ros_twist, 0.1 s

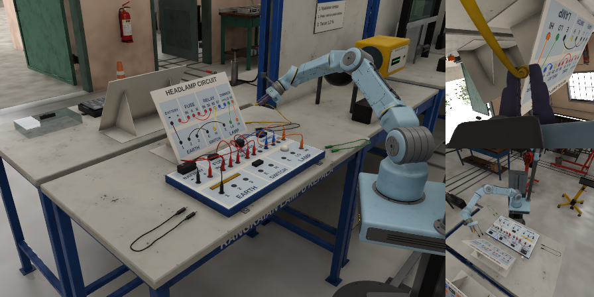R 626 -422 100, 72 38 -58, -46 89 1, 11. Base. Camera 335 1231 666, 24 -87 -43, -96 -27 0

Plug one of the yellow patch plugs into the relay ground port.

twist: {linear: {x: -0.056, y: 0.053, z: 0.283}, angular: {x: 0.00, y: 0.00, z: 0.00}}
gripper: {position: 0.000}
cmd_vel: {linear: {x: 0.000, y: 0.000}, angular: {z: 0.00}}
